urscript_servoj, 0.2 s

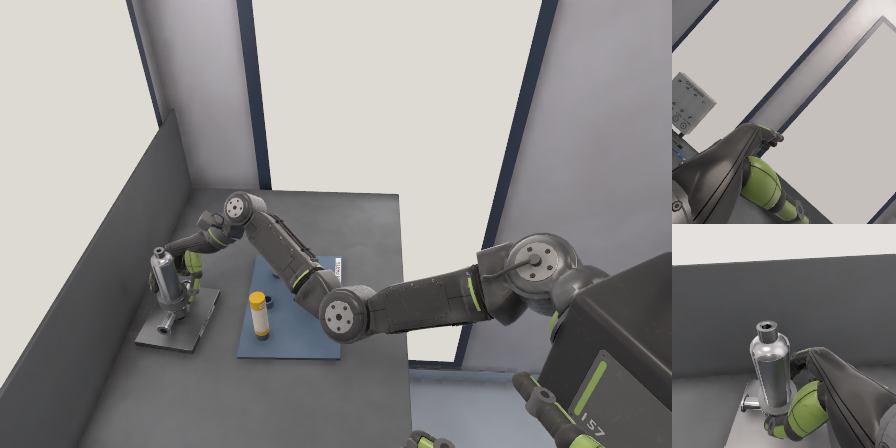R joints 52 30 65 59 9 -80 -10, 517 -662 77, 48 40 -78, 65 -76 1, 60, tips 15 8 124, 24 83 125, 6 83 125, -10 41 64, -21 39 58. L joints 75 21 -29 141 38 -82 125, 353 -23 503, 17 -98 -2, -96 -16 -23, 96, tips 15 12 123, 21 -106 124, 4 -106 125, -13 -107 122, -28 -104 102. Torso joints 462. Base. Camera 527 105 851, -33 -68 -65, -90 44 0
servoj([0.9099, 0.5203, 1.1381, 1.0365, 0.1491, -1.3923, -0.1756]) # right
rq_move(95) # right
set_thumb([0.015, 0.008, 0.124]) # right
set_index([0.024, 0.083, 0.125]) # right
set_middle([0.006, 0.083, 0.125]) # right
set_ring([-0.010, 0.041, 0.064]) # right
set_little([-0.021, 0.039, 0.058]) # right
servoj([1.3033, 0.3580, -0.5085, 2.4599, 0.6690, -1.4229, 2.1762]) # left
rq_move(0) # left
set_thumb([0.015, 0.012, 0.123]) # left
set_index([0.021, -0.106, 0.124]) # left
set_middle([0.004, -0.106, 0.125]) # left
set_ring([-0.013, -0.107, 0.122]) # left
set_little([-0.028, -0.104, 0.102]) # left
set_torso([0.462])
set_base([0.000, 0.000, 0.0000])

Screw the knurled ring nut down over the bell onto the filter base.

servoj([0.9643, 0.6622, 1.1079, 0.7750, 0.2369, -1.4326, -0.3383]) # right
rq_move(99) # right
set_thumb([0.015, 0.011, 0.124]) # right
set_index([0.023, 0.083, 0.125]) # right
set_middle([0.007, 0.084, 0.125]) # right
set_ring([-0.010, 0.041, 0.065]) # right
servoj([1.3008, 0.3607, -0.5055, 2.4603, 0.6713, -1.4209, 2.1750]) # left
set_base([0.000, 0.000, -0.0003])
